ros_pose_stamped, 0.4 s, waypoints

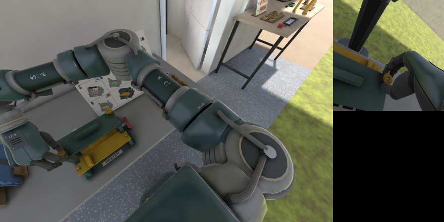R 393 159 153, 0 0 -100, -99 12 0, 18, tips 14 30 124, 25 63 125, 6 63 125, -10 43 56, -22 42 51. Base. Head -39 57. Camera 107 -45 548, 42 -35 -84, -63 -77 0
pose: {position: {x: 0.3934, y: 0.1590, z: 0.1532}, orientation: {x: 0.665, y: -0.747, z: 0.000, w: 0.000}}
gripper: {position: 0.0178}
thumb: {thumb_x: 0.0142, thumb_y: 0.0302, thumb_z: 0.1239}
index: {index_x: 0.0247, index_y: 0.0628, index_z: 0.1250}
middle: {middle_x: 0.0057, middle_y: 0.0633, middle_z: 0.1247}
ring: {ring_x: -0.0100, ring_y: 0.0431, ring_z: 0.0559}
little: {little_x: -0.0218, little_y: 0.0419, little_z: 0.0505}
base: {forward: 0.0000, left: 0.0000, turn_left: 0.000}
head: {pan: -0.685, tilt: 0.989}

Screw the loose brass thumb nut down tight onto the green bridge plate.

pose: {position: {x: 0.3927, y: 0.1596, z: 0.1539}, orientation: {x: 0.520, y: -0.854, z: -0.002, w: -0.002}}
gripper: {position: 0.0032}
thumb: {thumb_x: 0.0188, thumb_y: 0.0599, thumb_z: 0.1119}
index: {index_x: 0.0219, index_y: 0.0500, index_z: 0.1206}
middle: {middle_x: 0.0054, middle_y: 0.0515, middle_z: 0.1195}
ring: {ring_x: -0.0103, ring_y: 0.0426, ring_z: 0.0561}
little: {little_x: -0.0211, little_y: 0.0411, little_z: 0.0512}
base: {forward: 0.0000, left: 0.0001, turn_left: 0.000}
